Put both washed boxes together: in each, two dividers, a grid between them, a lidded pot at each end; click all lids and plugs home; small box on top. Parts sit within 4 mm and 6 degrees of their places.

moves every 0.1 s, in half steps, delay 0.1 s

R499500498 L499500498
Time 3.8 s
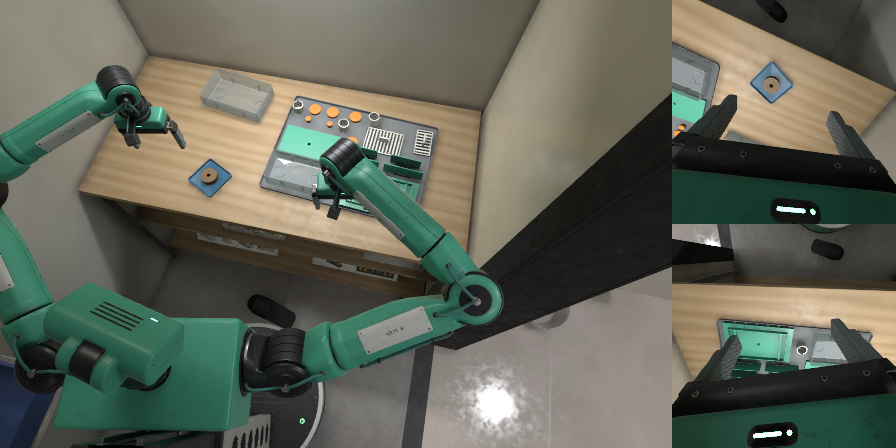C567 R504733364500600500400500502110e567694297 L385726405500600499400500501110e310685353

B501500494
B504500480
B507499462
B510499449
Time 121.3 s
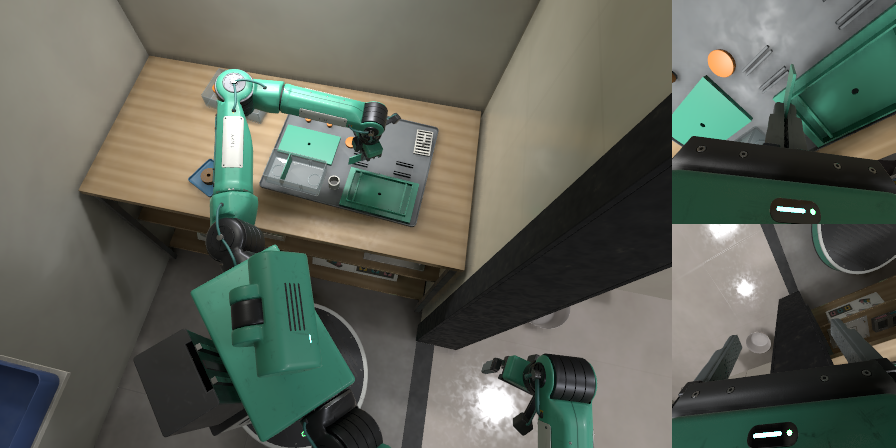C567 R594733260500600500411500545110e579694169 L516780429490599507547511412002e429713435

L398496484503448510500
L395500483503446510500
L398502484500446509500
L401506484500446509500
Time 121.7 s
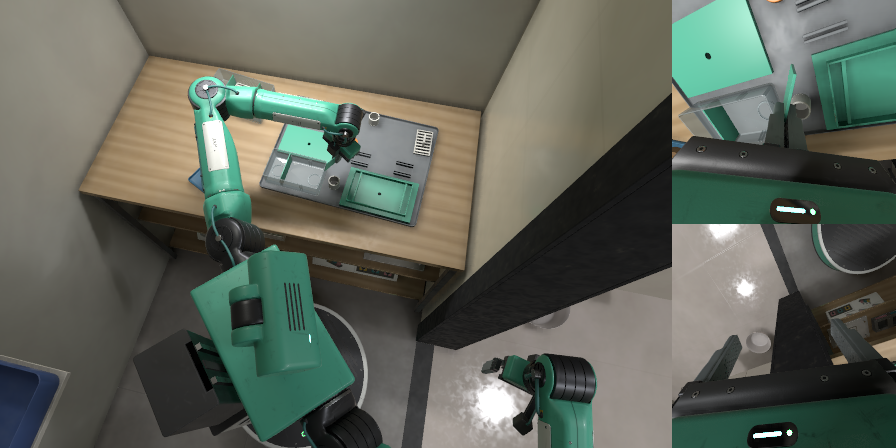C567 R594733260500600500411500545110e579694169 L495779426481598504576517437002e411718432

L407510484498450510500
L425514488498460510500
L446516491499472507500
L471512495499486503500
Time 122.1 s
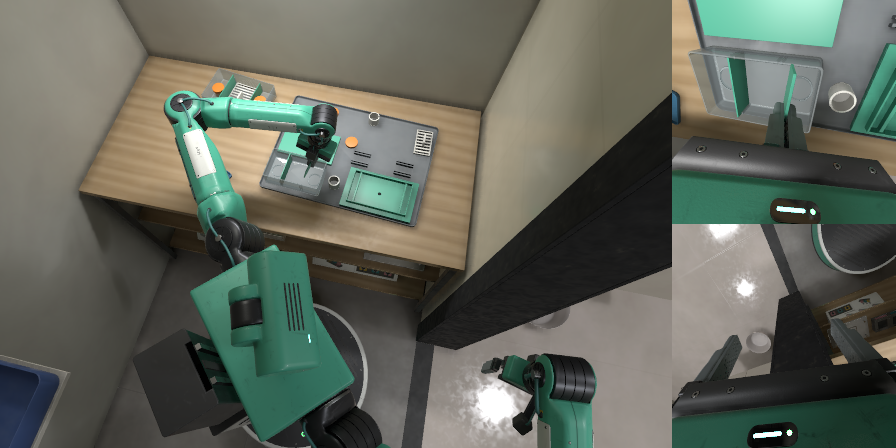C567 R594733260500600500411500545110e579694169 L477781423475597496591522465002e397724427

hold
hold
hold
hold
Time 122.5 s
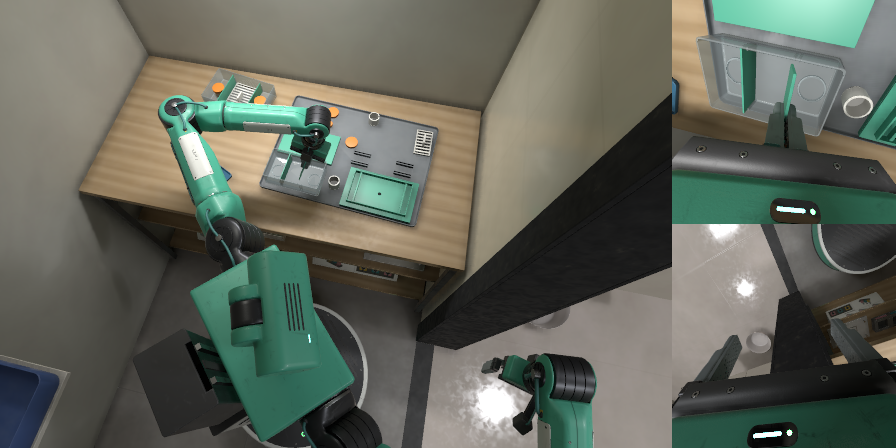C567 R594733260500600500411500545110e579694169 L475782423475597495592522469002e396725426

hold
L499502498
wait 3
L499502498
L500506500503500501500
L498512501
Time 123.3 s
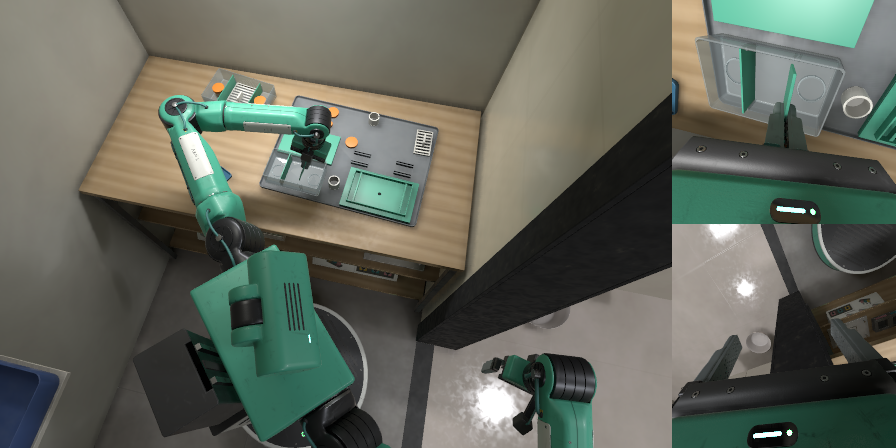C567 R594733260500600500411500545110e579694169 L475782423475597495592522468002e396725427

L497514499502500499500
L497512499
L498508501504500498500
L501508502505500497500
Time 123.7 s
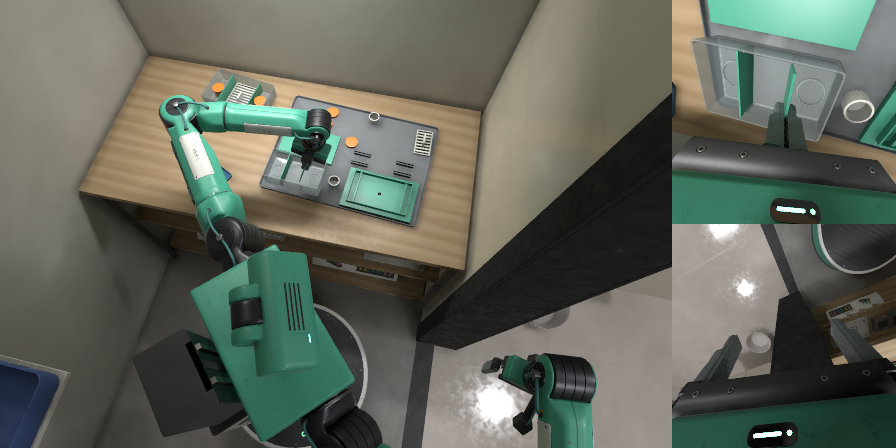C567 R594733260500600500411500545110e579694169 L475785423475597497592523469002e396725427

L500510500506500499500
L499512498506500499500
L499510498505500497500
L498510496505500497500
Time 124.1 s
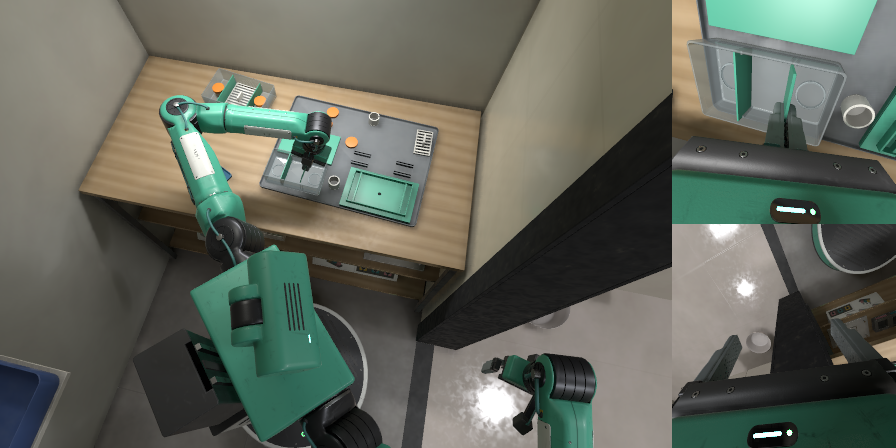C567 R594733260500600500411500545110e579694169 L475787423476597501593523470002e396725426

L496510497
L497508499
L499506498502502499500
L501504497
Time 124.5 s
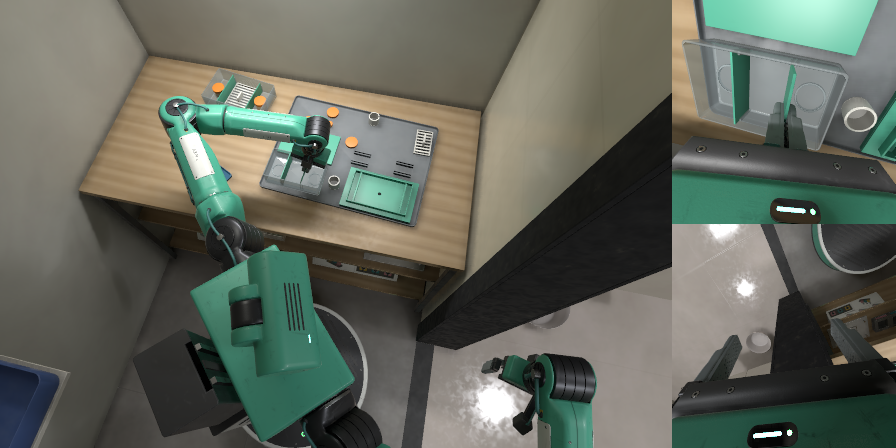C567 R594733260500600500411500545110e579694169 L475788423477597503593523470002e396725426

L504504498500502500500
L504502498500504500500
L501504497
L499504498502500495500
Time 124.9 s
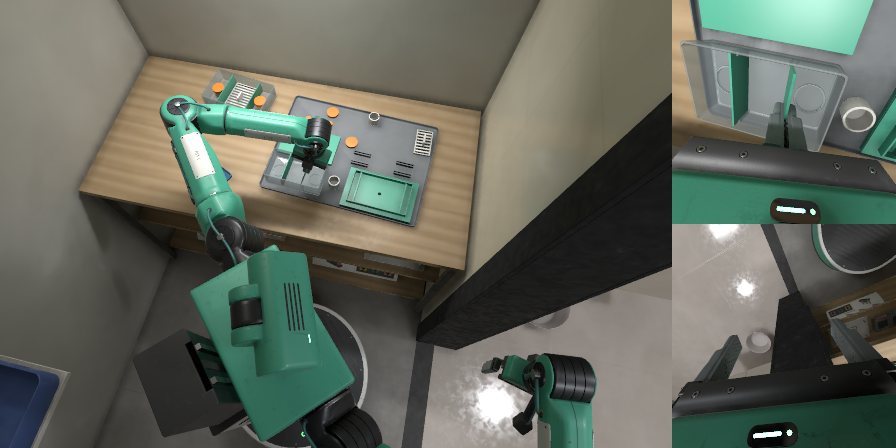C567 R594733260500600500411500545110e579694169 L476789423477597504592523468002e397725427

L499506498501498493500
L501506497502496495500
L503506496502494495500
L503506496502492490500
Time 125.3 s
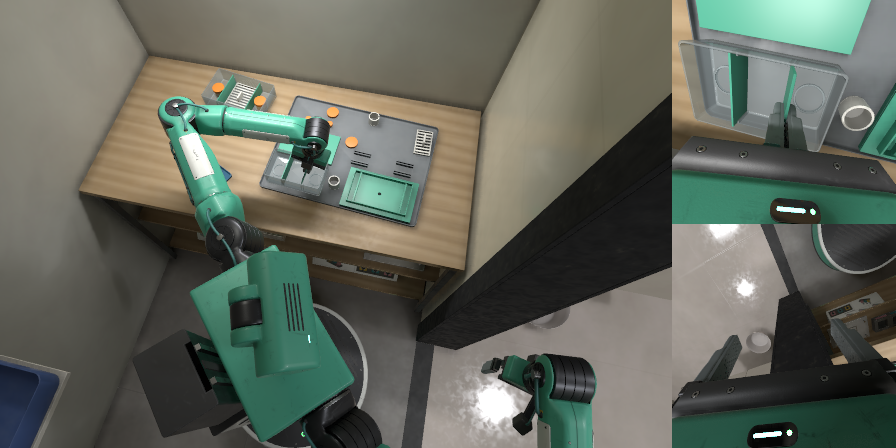C567 R594733260500600500411500545110e579694169 L476789422480598504593521469002e395725426

L501508497500492487500
L497504499499496485500
L496502500500500487500
hold
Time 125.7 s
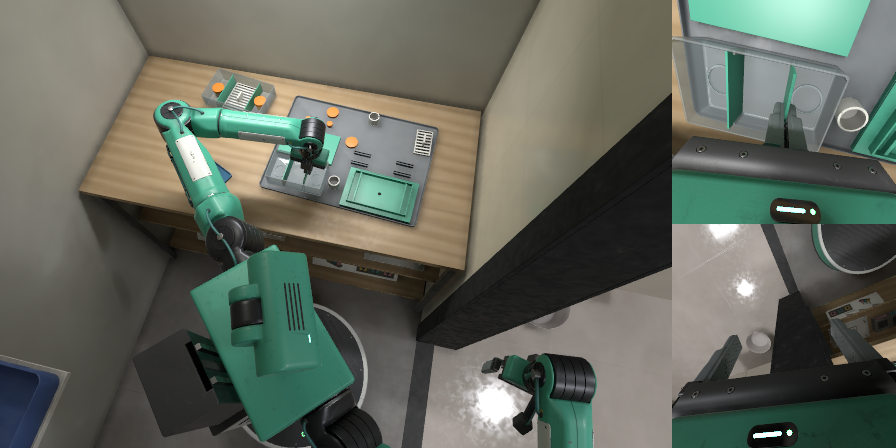C567 R594733260500600500411500545110e579694169 L476790422489599503596511474002e389728423

hold
hold
L497508499496502488500
L496516500495502480500e458526469
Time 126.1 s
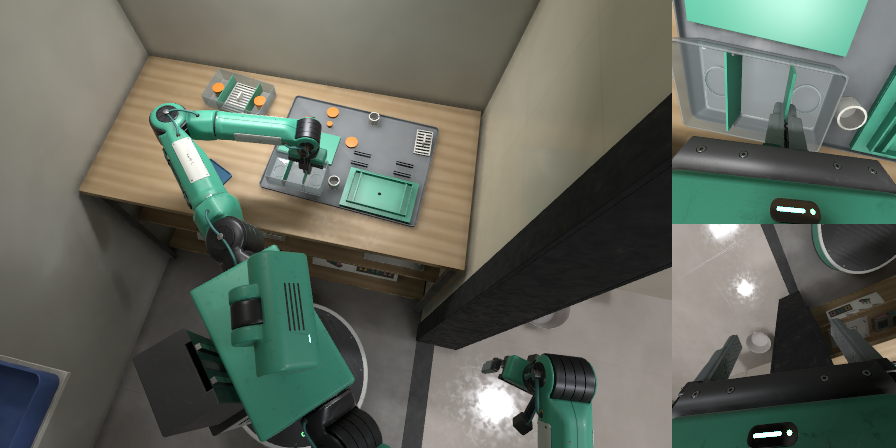C567 R594733260500600500411500545110e579694169 L476790422491600503596509473002e387728421

L494524501497502486500
L497530499
L497530499500500500500
L500520500
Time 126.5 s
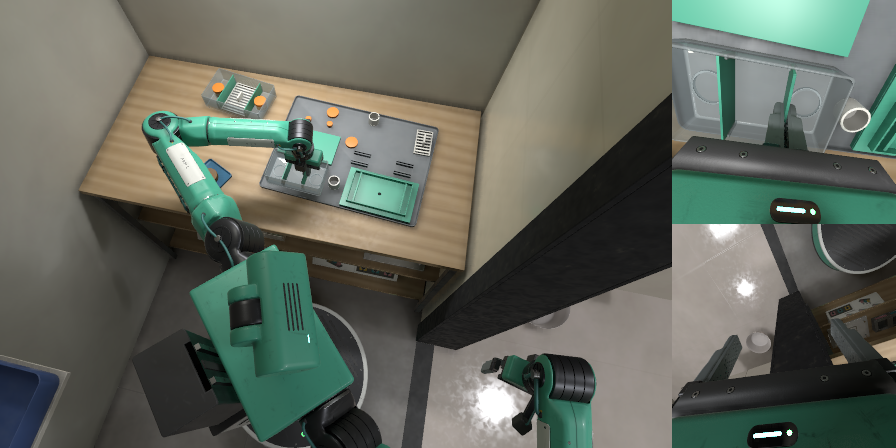C567 R594733260500600500411500545110e579694169 L476796422500600501596500472002e384731419

L499512498
L499506498
L497504499
hold
hold
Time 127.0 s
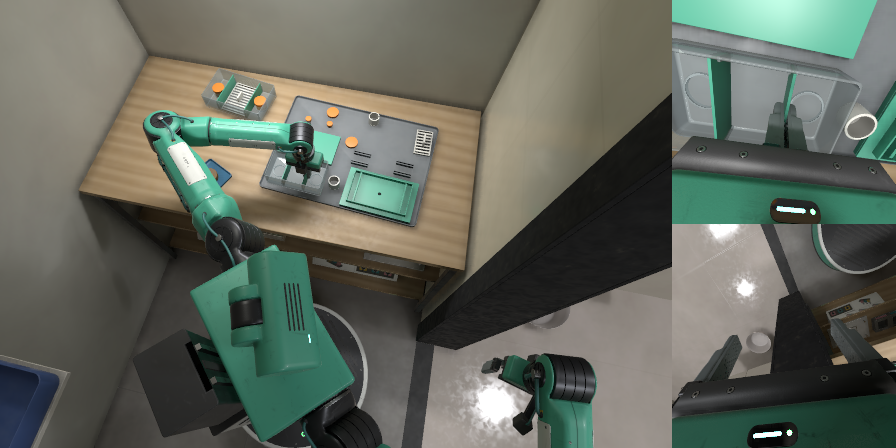C567 R594733260500600500411500545110e579694169 L476797422500600501596500472002e384731419

L497502499500500500511
L499496498
L499472498
L504446500
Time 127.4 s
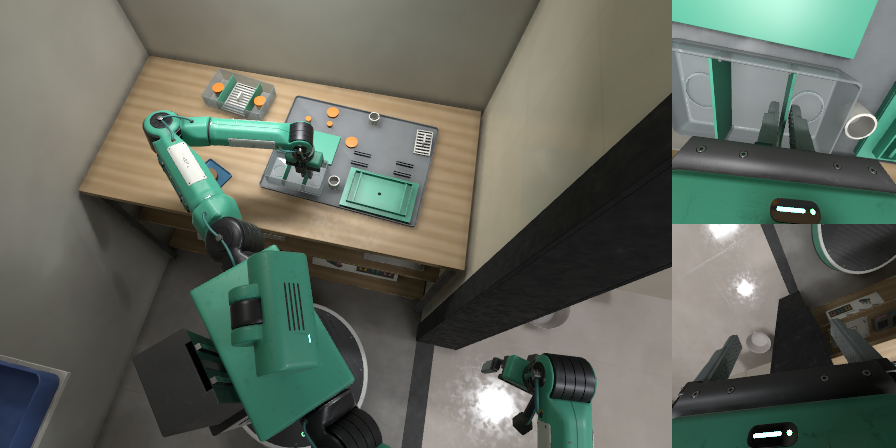C567 R594733260500600500411500545110e579694169 L476797422500600500596500472013e384731419

L528438511
L557444521500500500509
L583462528500498500500
L596480533
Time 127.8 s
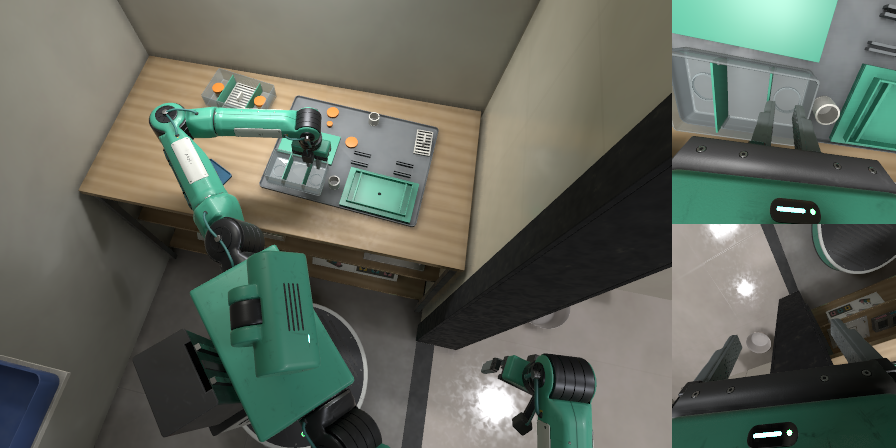C567 R594733260500600500411500545110e579694169 L487784426500600501596500472022e394725426

L602490534500498500500e607448545
L602494534
L600494535502498499500
L599498533
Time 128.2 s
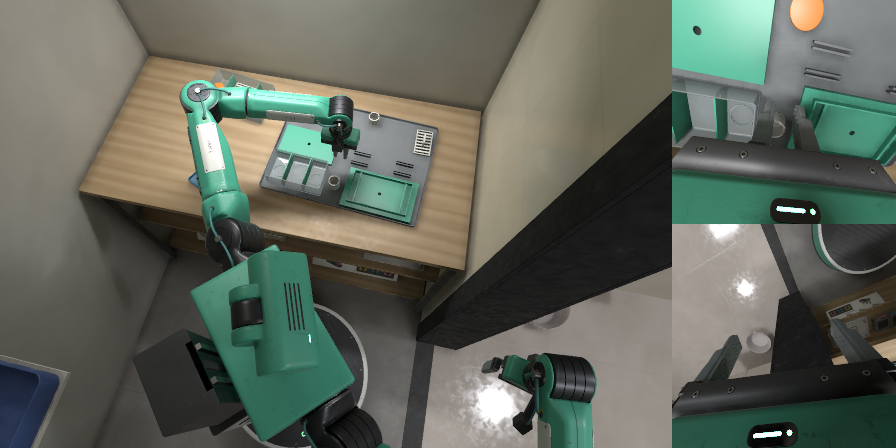C567 R594733260500600500411500545110e579694169 L509782434499600500597501474022e417716434

L602500534499498498500
L600502535e606478510
L600504535502498499500e605480504
L600504535502498499500e606486499
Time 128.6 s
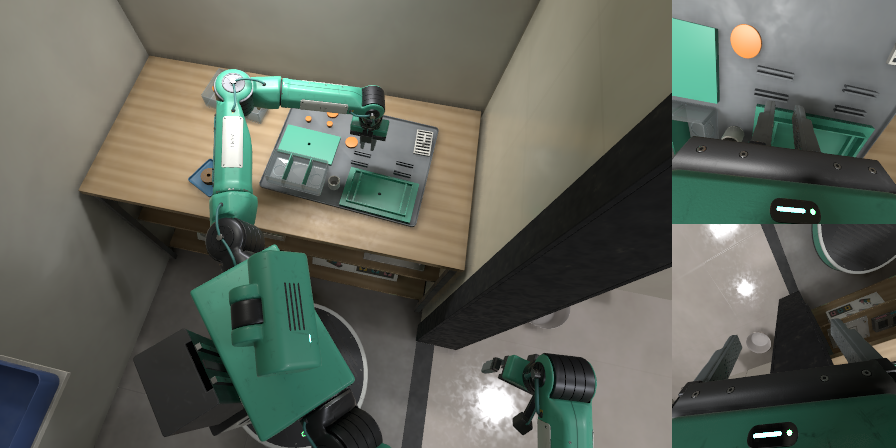C567 R594733260500600500411500545110e579694169 L529782441499600500597501475022e434712436

L600506535
L601506537501498497500
L600510535
L600512535502498499500
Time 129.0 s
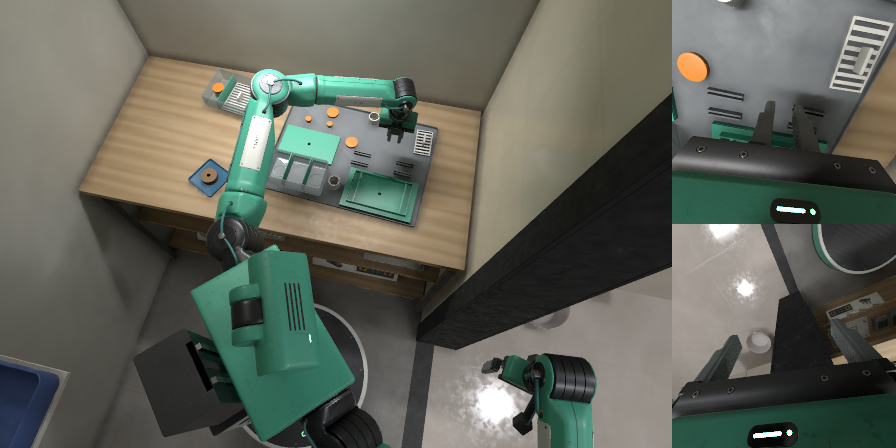C567 R594733260500600500411500545110e579694169 L551783448500600500597500476022e458710434

L600514535500498500500
L590516533
L571520527502498499500
L550520520
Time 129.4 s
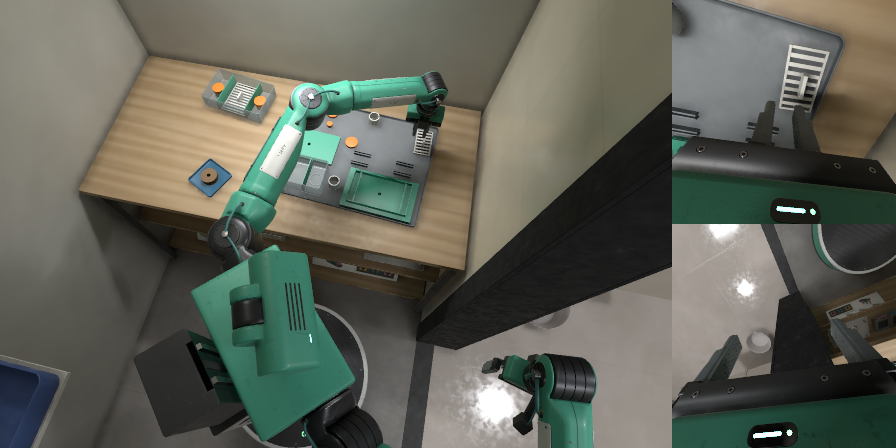C567 R594733260500600500411500545110e579694169 L573787455499600499597501478022e487717425

L524514513
hold
hold
L497500499
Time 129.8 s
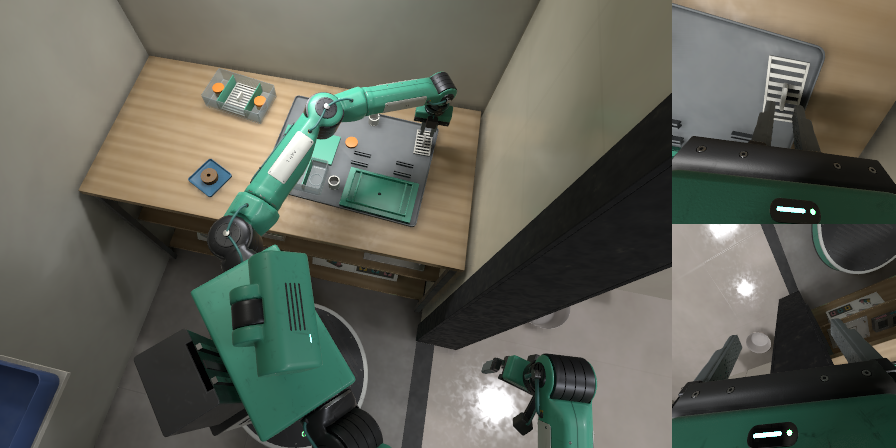C567 R594733260500600500411500545110e579694169 L577789457499600500598501478022e492719423

L499504498
L498516501
L496528502
L498538501
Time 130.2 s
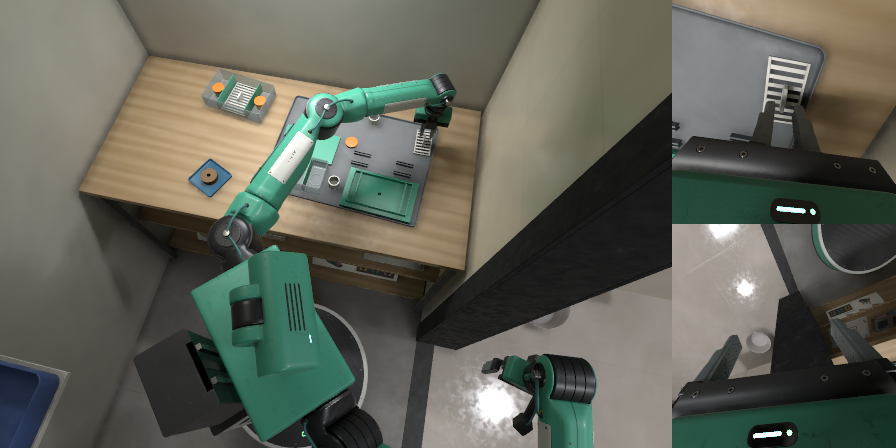C567 R594733260500600500411500545110e579694169 L577792457499600500598501478022e492721423

L498542501
L497536499
L498524501
L497514499
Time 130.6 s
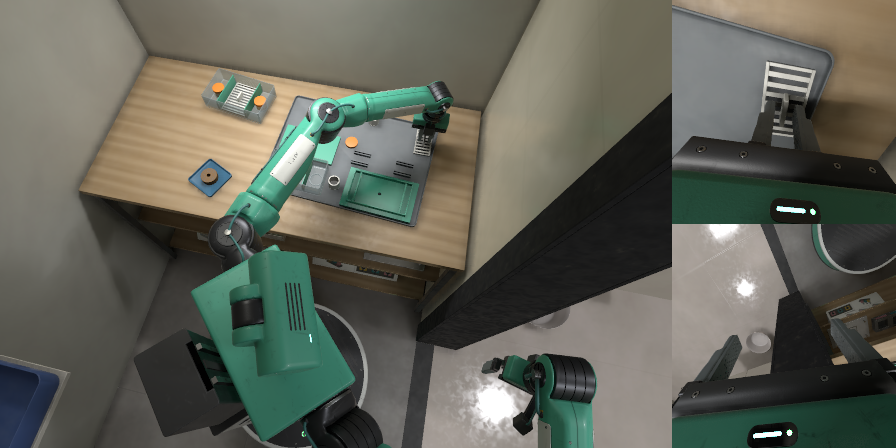C567 R594733260500600500411500545110e579694169 L577799457499600500598501478022e493724423

hold
hold
L500500500
L500500500499500498478
hold
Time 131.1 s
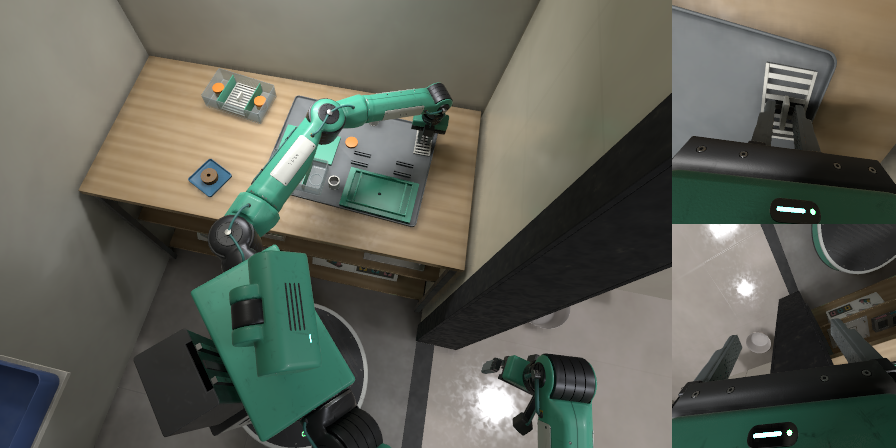C567 R594733260500600500411500545110e579694169 L577800457500600500598500478021e493725423

hold
L497502499
L497496499
L497486499
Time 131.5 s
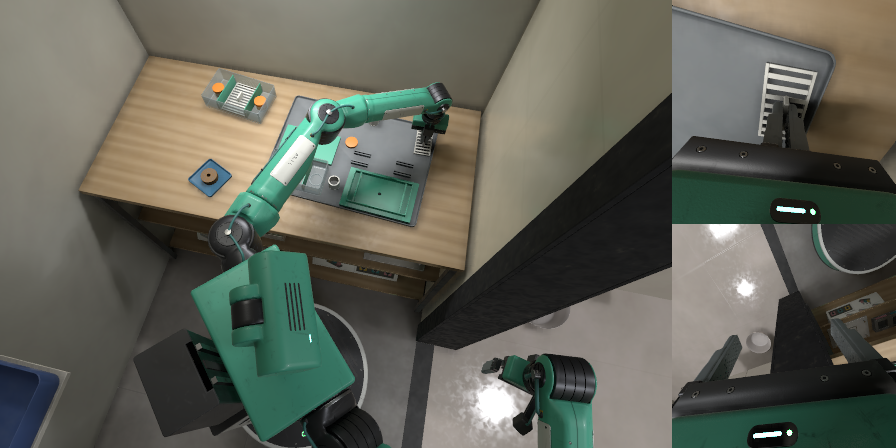C567 R594733260500600500411500545110e579694169 L577800457500600500598500478005e493725423

L497478499
L499474498
L499478498
hold
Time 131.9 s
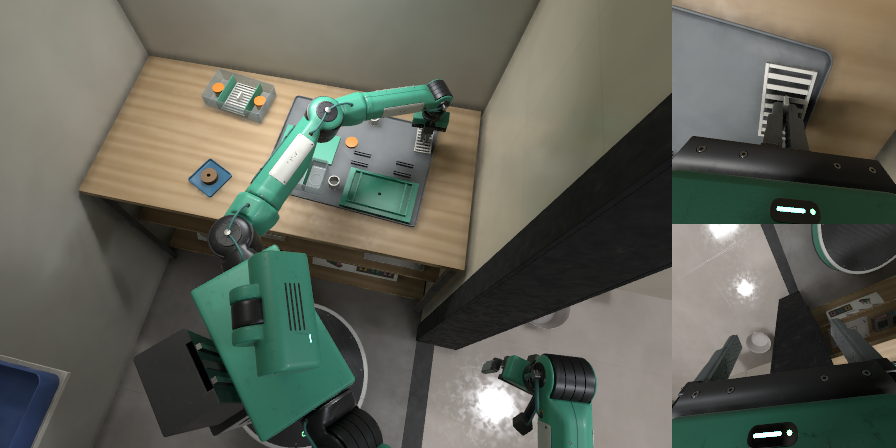C567 R594733260500600500411500545110e579694169 L577796457500600500598500478005e492723423

hold
hold
L474486493e471478514
L447472484
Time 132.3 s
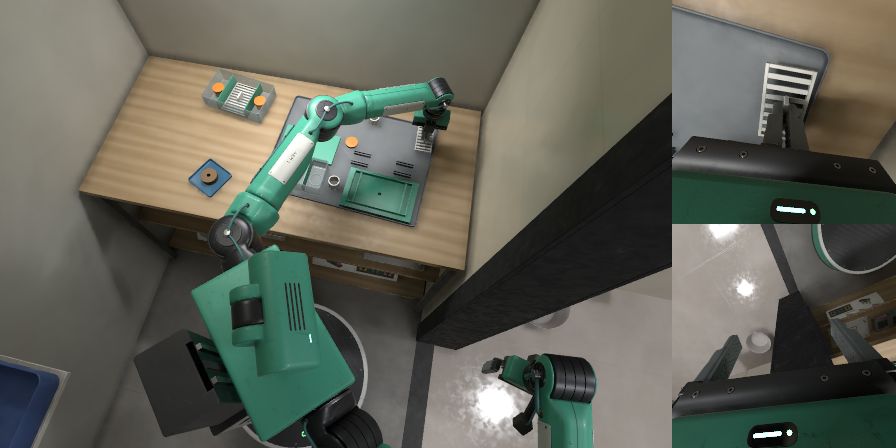C567 R594733260500600500411500545110e579694169 L577795457500600500598500478005e492722423

L422466478500500500500
L408472472500502500500
L398474470
L395476469498502501500
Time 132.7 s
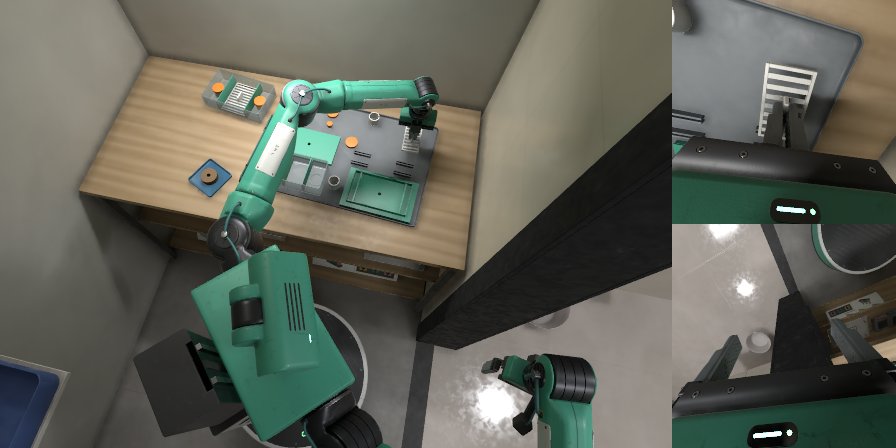C567 R594733260500600500411500545110e579694169 L559788452501600501597500477005e467713433

L395478469
L397480468499502503500
L397482468e398492506
L395482467498502501500e395496501
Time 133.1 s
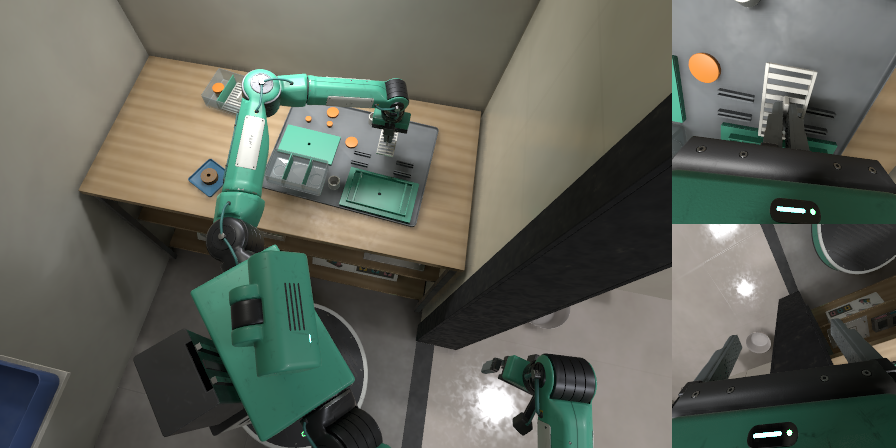C567 R594733260500600500411500545110e579694169 L538783446500600501597500476005e444711436

L392484467498502501500
L393486468
L395490469498502501500
L395494467
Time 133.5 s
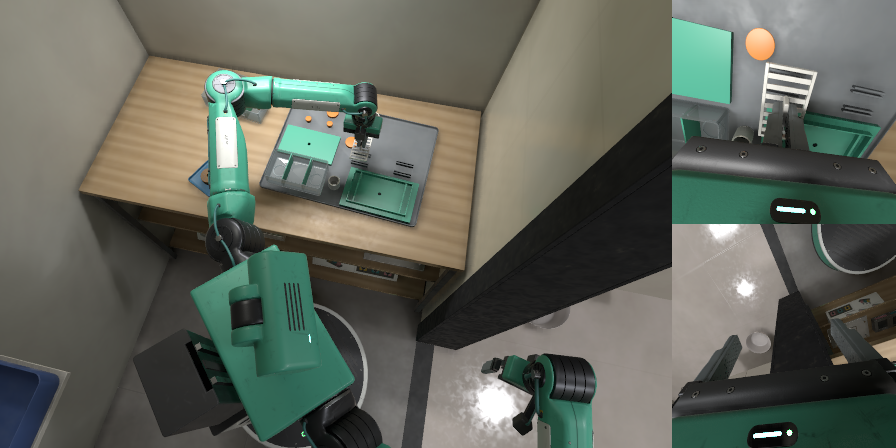C567 R594733260500600500411500545110e579694169 L516779439501600500597500475005e420714434

L392498467498502501500
L393504468501502502500
L395508467501502502500
L395510467498502501500
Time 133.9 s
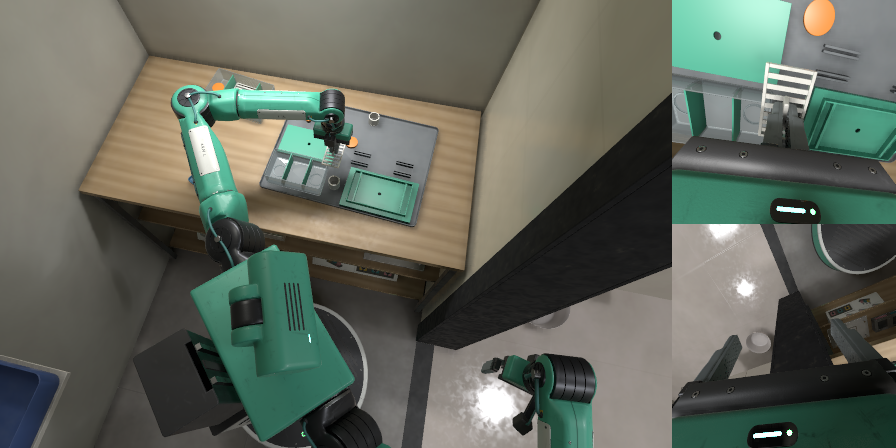C567 R594733260500600500411500545110e579694169 L493779433500600501596500473005e398724427

L395512469498502501500
L403518470e409556438
L423522476501502502500e433548446
L447524484
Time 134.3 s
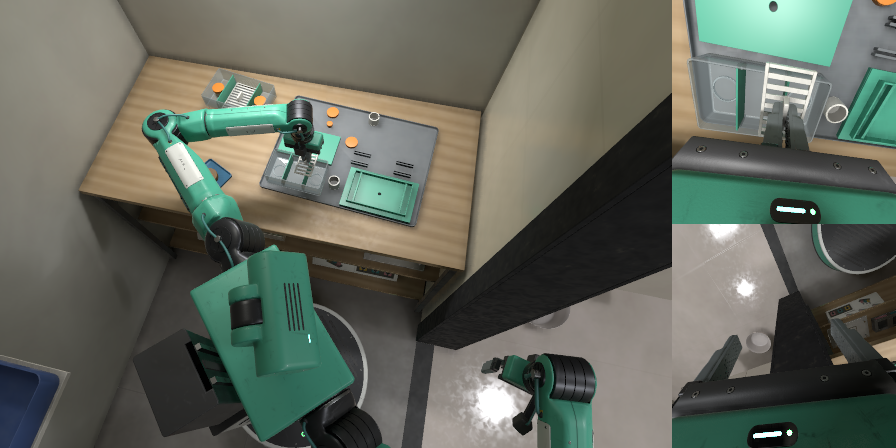C567 R594733260500600500411500545110e579694169 L474781427501600500596500472005e382732418

L473516491
hold
hold
hold
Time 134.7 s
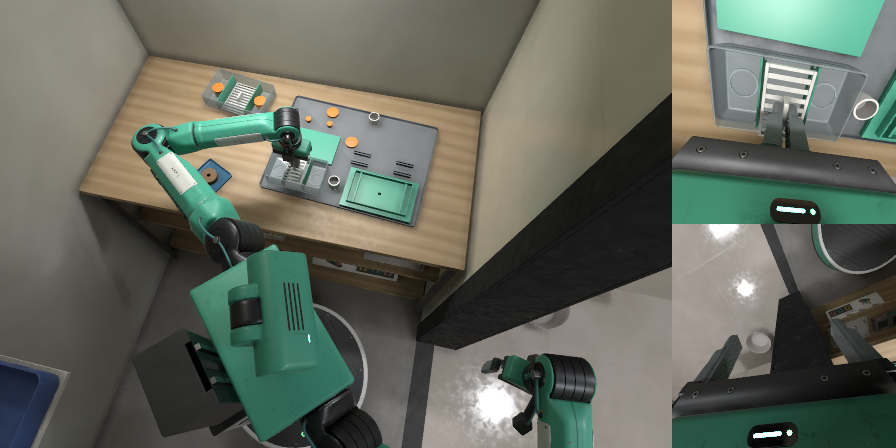C567 R594733260500600500411500545110e579694169 L467784425500600500596500471005e376737412

hold
L498504501
L499506503500498500500
L499510503
L500512500
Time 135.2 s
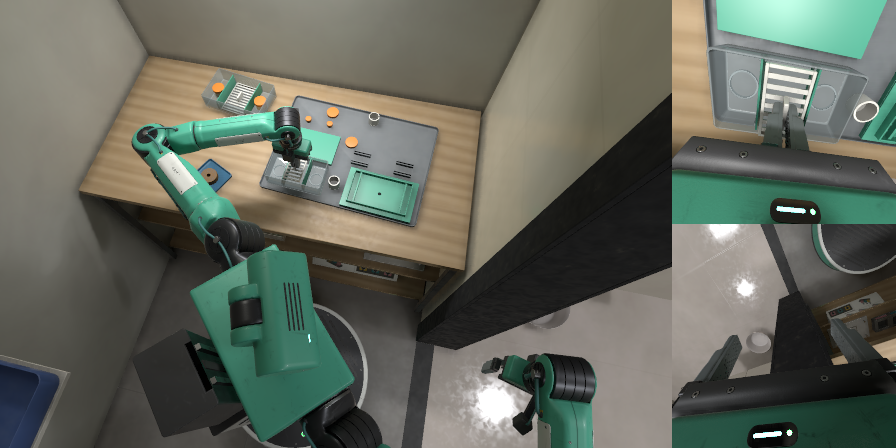C567 R594733260500600500411500545110e579694169 L467785426500600500596500472005e376736412

L499512498
L499512498
L499512498
L497512499
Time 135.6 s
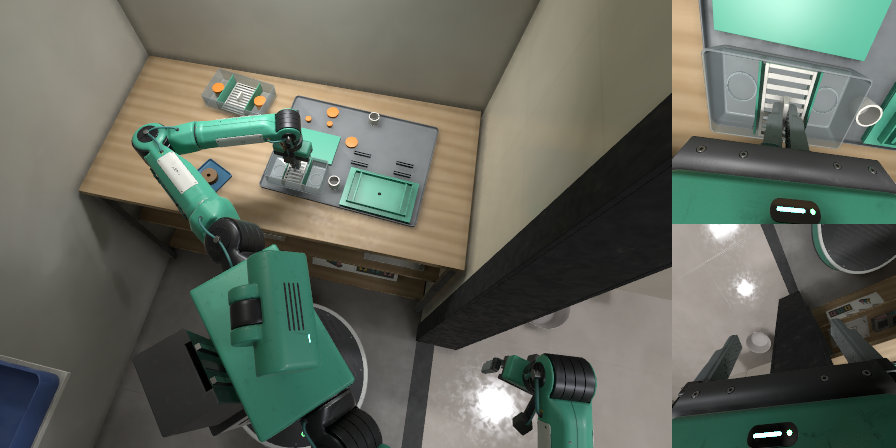C567 R594733260500600500411500545110e579694169 L468788426500600500596500472005e376736413

L497512499
L499512498
L499512498
L499512498
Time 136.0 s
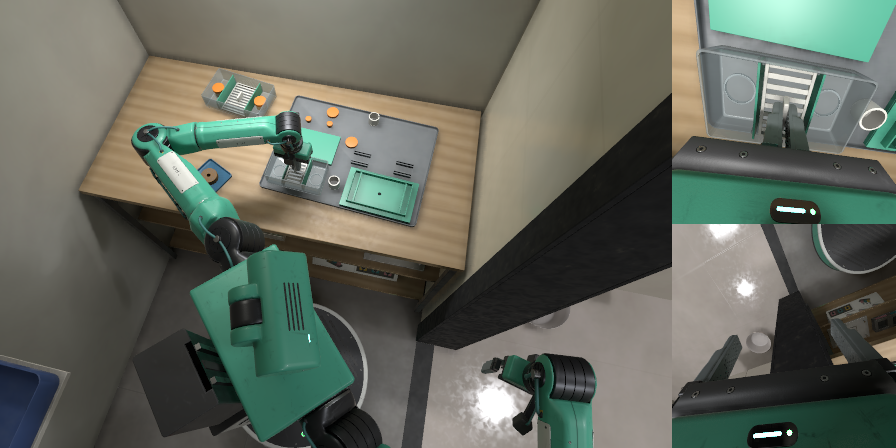C567 R594733260500600500411500545110e579694169 L467791426500600500596500472005e376736412

L499512498
L497512499
L497512499
L500512500
